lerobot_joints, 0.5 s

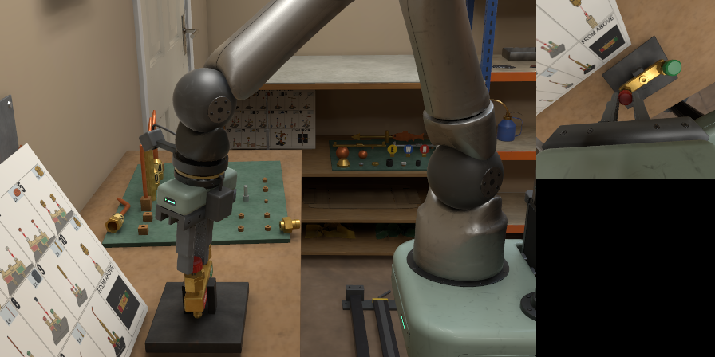R joints -37 14 -5 111 -8 50 67, 442 228 126, 13 -7 -99, -49 -87 -1, 23. Torso joints 477. Base. Camera 291 1065 549, 5 -94 -35, -100 -5 -2
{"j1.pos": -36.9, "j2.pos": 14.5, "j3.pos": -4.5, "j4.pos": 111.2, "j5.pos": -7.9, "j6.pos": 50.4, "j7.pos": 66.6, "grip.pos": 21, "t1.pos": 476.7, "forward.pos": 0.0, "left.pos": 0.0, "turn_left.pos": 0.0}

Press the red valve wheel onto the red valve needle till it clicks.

{"j1.pos": -37.0, "j2.pos": 14.4, "j3.pos": -4.5, "j4.pos": 111.5, "j5.pos": -8.1, "j6.pos": 50.1, "j7.pos": 66.9, "grip.pos": 35, "t1.pos": 476.5, "forward.pos": 0.0, "left.pos": 0.0, "turn_left.pos": 0.0}
